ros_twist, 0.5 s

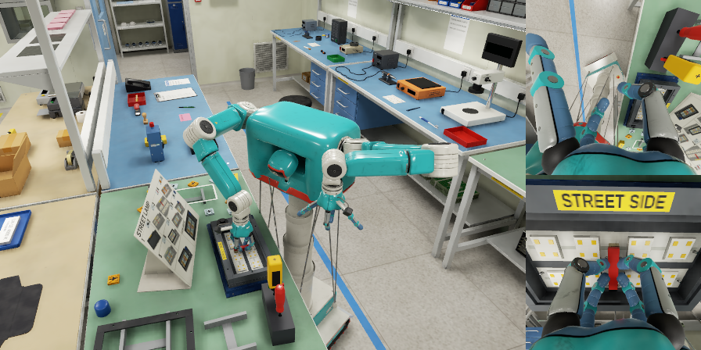R 366 5 60, 0 -1 -100, -97 -25 0, 17, tips 0 -15 122, 16 0 122, 0 16 122, -16 0 122. L 301 338 310, -1 0 -100, 94 34 -1, 22, tips 0 18 123, 95 0 110, 0 -18 124, -96 0 108. Base. Camera 1118 822 1071, -62 -58 -53, -67 74 -3

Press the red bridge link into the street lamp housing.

right_twist: {linear: {x: 0.000, y: -0.002, z: -0.020}, angular: {x: 0.00, y: 0.00, z: 0.00}}
right_gripper: {position: 0.001}
right_thumb: {thumb_x: 0.000, thumb_y: 0.025, thumb_z: -0.021}
right_index: {index_x: -0.030, index_y: 0.000, index_z: -0.029}
right_middle: {middle_x: -0.002, middle_y: -0.030, middle_z: -0.030}
right_ring: {ring_x: 0.030, ring_y: 0.000, ring_z: -0.028}
left_twist: {linear: {x: 0.000, y: 0.000, z: 0.000}, angular: {x: 0.00, y: 0.00, z: 0.00}}
left_gripper: {position: 0.022}
left_thumb: {thumb_x: 0.000, thumb_y: 0.000, thumb_z: 0.000}
left_index: {index_x: 0.000, index_y: 0.000, index_z: 0.000}
left_middle: {middle_x: 0.000, middle_y: 0.000, middle_z: 0.000}
left_ring: {ring_x: 0.000, ring_y: 0.000, ring_z: 0.000}
cmd_vel: {linear: {x: 0.000, y: 0.000}, angular: {z: 0.000}}
